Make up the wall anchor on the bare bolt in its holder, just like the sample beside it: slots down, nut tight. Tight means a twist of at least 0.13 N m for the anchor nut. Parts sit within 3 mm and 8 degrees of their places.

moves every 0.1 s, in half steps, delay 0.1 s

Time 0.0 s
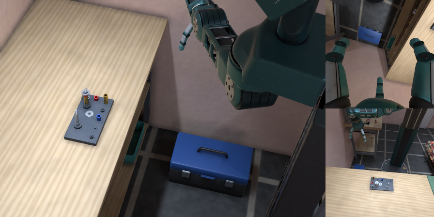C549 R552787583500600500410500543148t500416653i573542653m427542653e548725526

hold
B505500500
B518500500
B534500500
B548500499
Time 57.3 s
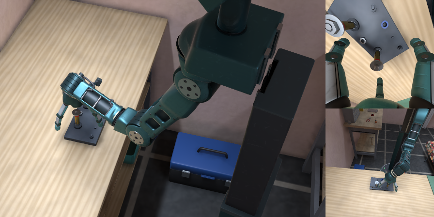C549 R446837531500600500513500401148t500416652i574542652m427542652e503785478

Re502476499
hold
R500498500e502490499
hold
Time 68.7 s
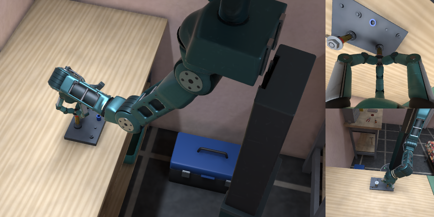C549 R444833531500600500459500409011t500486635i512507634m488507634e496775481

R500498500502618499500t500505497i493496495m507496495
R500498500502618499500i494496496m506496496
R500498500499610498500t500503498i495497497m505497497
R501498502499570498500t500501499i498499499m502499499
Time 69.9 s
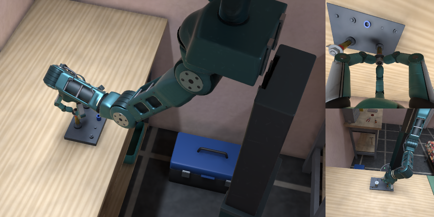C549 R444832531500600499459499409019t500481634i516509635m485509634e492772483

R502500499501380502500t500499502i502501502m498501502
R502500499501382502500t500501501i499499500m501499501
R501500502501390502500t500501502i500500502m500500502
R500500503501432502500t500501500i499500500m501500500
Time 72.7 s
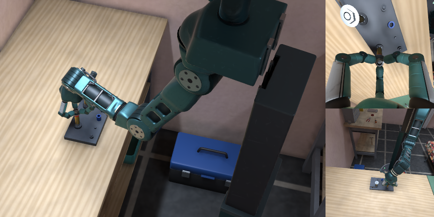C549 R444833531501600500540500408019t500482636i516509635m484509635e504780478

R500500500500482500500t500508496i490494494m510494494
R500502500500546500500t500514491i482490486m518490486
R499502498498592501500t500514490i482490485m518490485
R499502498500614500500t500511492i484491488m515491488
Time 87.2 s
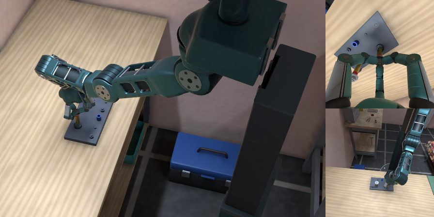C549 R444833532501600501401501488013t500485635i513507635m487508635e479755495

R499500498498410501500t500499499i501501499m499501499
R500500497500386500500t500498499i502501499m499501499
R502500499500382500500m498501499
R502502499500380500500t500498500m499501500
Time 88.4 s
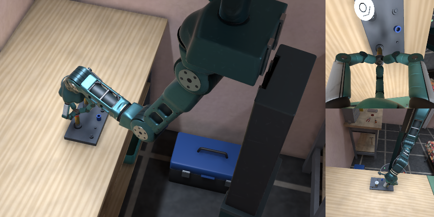C549 R444833531500600501556500417019t500482636i515509636m484509636e507781478

R500502497498590501500t500502499i497499499m502499499
R499500498500614500500t500507495i490494493m510494493
R500500500502620499500t500513490i483490485m517490485
R498500501502620499500t500512492i484491487m516491487
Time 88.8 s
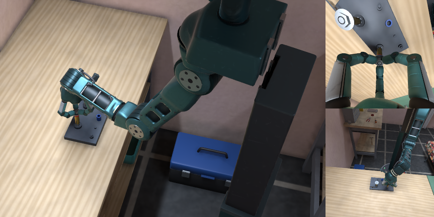C549 R444833531500600500520500402015t500484635i513508635m486508635e502779479

R498500501502620499500t500511493i485491488m515491488
R498498501499620498500t500510493i486492489m514492489
R501498502499618498500t500509494i487493490m513493490
R501498502500618500500t500508495i488493491m512493491
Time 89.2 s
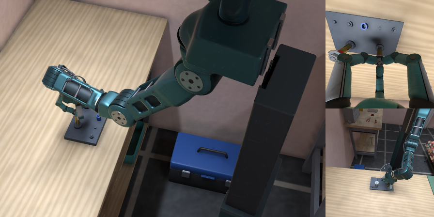C549 R444833531500600500432500427013t500485635i513507635m487508635e489769485

R501498502500610500500i489494492m511494492
R501498502499572498500t500507495
R501498502499530498500m510494492
Ri490494493m510494493
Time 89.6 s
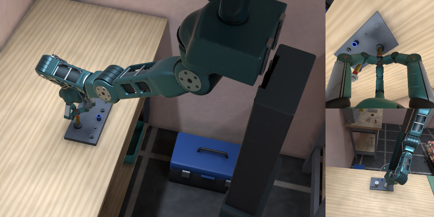C549 R444833532500600500401500488013t500485635i513507635m487508635e479756495

Rt500506496
Rt500504498i494497496m506497496
R500498500500498500500t500501499i498499499m502499499
R500498500500488500500t500499500i501500500m499500500
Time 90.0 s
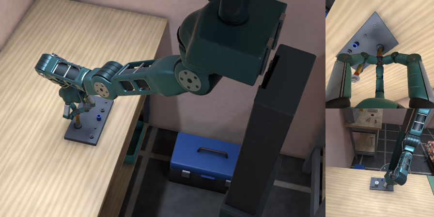C549 R444833532500600500400500491013t500485635i513507635m487508635e478754496

R499500498500448500500t500499500m499501500
R499500498500408500500t500498500i502501500m498501500
R500502497500386500500t500497500i502501500m498501500
R502500499500382500500
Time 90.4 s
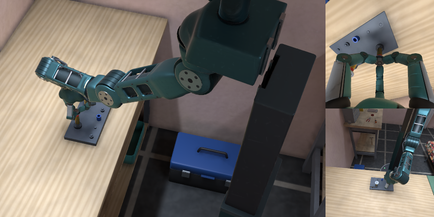C549 R444833532500600500409500459017t500483635i514508635m486508635e482762491

R502500499500382500500
R503500500500382500500
R503502500501380502500
R503500500501382502500t500500501i501500501m499500501
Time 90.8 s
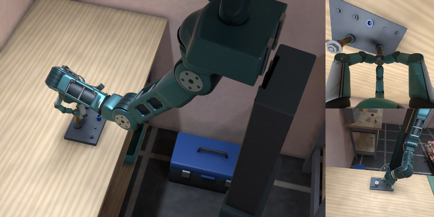C549 R444833531501600499469499405020t500481635i516509635m484509635e495774482

R502500499500382500500t500502500i498499499m502499499
R500500500500390500500t500502501i499499501m501499501
R500500503501430502500t500502499i498499499m502499499
R501500502501482502500t500508496i490494494m510494494
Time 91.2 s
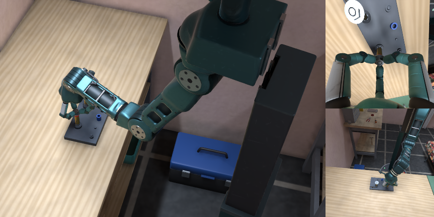C549 R444833531501600500548499412018t500482636i515509635m485509636e506780478

R502502499498546501500t500501500i499500500m501500500
R500502497498592501500t500505498i493496496m507496496
R499502498500614500500t500510493i486492489m514492489
R498502501502618499500t500512491i483490486m517490486
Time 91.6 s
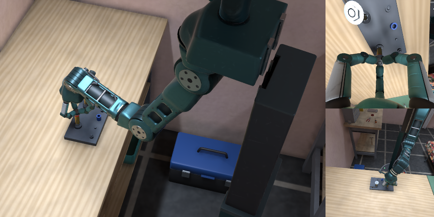C549 R444833531500600499530500405014t500484635i513507635m487508635e504780478

R498502501502618499500t500511493i485491488m515491488
R498502501500620500500t500509493i486492489m514492489
R498502501499620498500t500509494i488493490m513493490
R501502502499620498500t500508495i488493492m512493491
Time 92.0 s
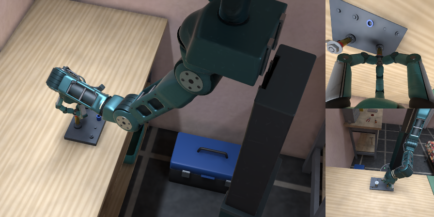C549 R444833531499600500450500414013t500485635i513507635m487507635e492772483

R501500502499618498500t500507495i489494492m511494492
R500500500500610500500t500505496i492495494m508495494
R501500502499570498500t500502499i497498498m503498498
R501500502499518498500t500499500i501500500m499500500
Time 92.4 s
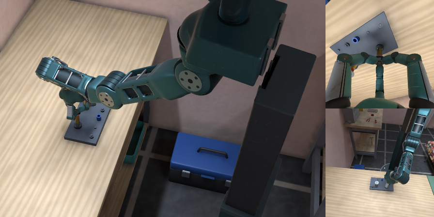C549 R444833531500600501403500478013t500485635i513507635m487507635e481758493

R500500500500454500500m499501500
R499502498500408500500t500498500i502501500m498501500
R500502497500386500500t500497500i502501500m498501500
R500500500500382500500i502501500m498501500
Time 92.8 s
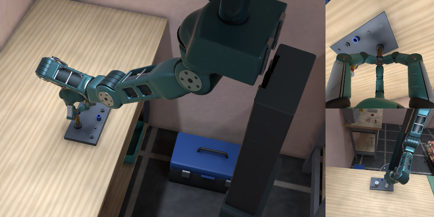C549 R444833531500600500409500459016t500483635i514508635m486508635e483762490

R500500500500380500500
R501500502500380500500
R503500500501382502500
R503500500501382502500t500499501i501501501m499501501
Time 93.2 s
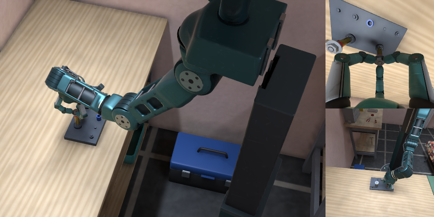C549 R444833531501600499459500409020t500481635i516509635m484509635e495774482

R502500499501382502500t500502501i498499500m502499500
R500498500501390502500t500502501i500500501m501500501
R500498503501432502500t500505501i497498501m503498501
R500500503500484500500i497498501m504498501
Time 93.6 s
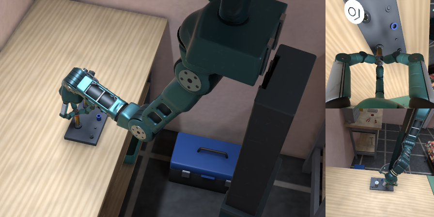C549 R444833531501600500548500412019t500482636i515509635m485509636e506780478

R502502499498546501500t500504500i496498500m504498500
R500502497498590501500t500503498i496498497m505497497
R499502498500614500500t500509493i488493490m512493489
R498502501502618499500t500511491i485491487m515491486
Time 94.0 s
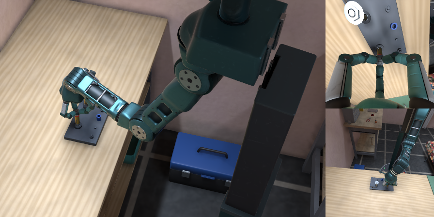C549 R444833531500600500530500405014t500485637i513508637m487508637e504780478

R498500501502620499500m516491487
R498500501500620500500t500512491i484491487m516491486
R498500501500620500500
R500500500499618498500
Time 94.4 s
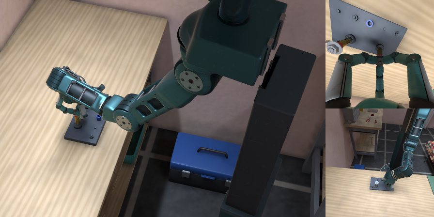C549 R444833531499600500449500414013t500486636i513508635m487507636e492772483

R500500500499618498500
R500500500499614498500
R501498502499592498500
R501498502499564498500t500508494i488493491m513493490
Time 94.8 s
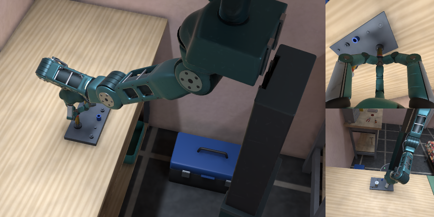C549 R444833531500600501402500478013t500486636i513508635m487507636e480758493

R500498500500532500500t500503498i495497497m505497497
R500498500500502500500t500499500i500500501m499500500
R500500500498458501500t500499500i501501500
R499500498498420501500t500498500i502501500m498501500
